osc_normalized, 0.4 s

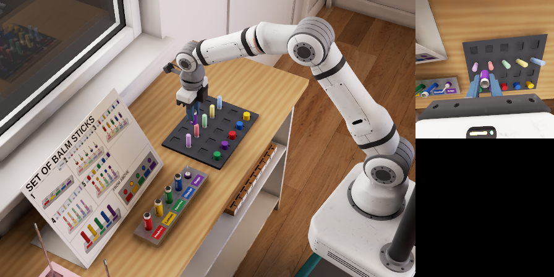R 641 126 926, -1 -1 -100, 16 -99 1, 21. Camera -201 1101 2148, 44 -54 -72, -78 -63 0

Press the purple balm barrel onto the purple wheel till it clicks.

[-0.314, 0.489, 0.127, 0.014, -0.008, 0.000, 1.00]
